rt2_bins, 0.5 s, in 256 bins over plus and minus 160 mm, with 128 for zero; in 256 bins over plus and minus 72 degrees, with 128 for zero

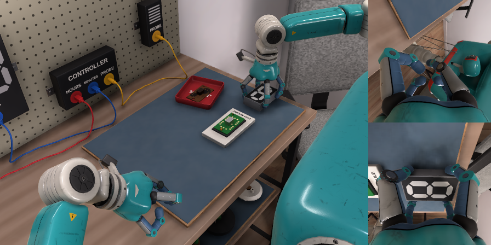R 418 -376 33, 1 0 -100, -77 -64 0, 82, tips 0 -48 123, 46 0 123, 0 47 123, -45 0 123. L 340 160 137, -32 -67 -67, 44 -73 52, 6, tips 0 0 123, 20 0 91, 0 -19 91, -20 0 91. Base. Camera 44 481 696, 48 -60 -64, -80 -60 -3

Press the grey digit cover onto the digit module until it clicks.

0 130 152 159 128 128 128 119 128 128 128 128 128 128 128 128 128 128 128 128 128 128 128 128 128 128 243 128 128 128 128 128 128 128 128 128 128 128 128 128 128 128
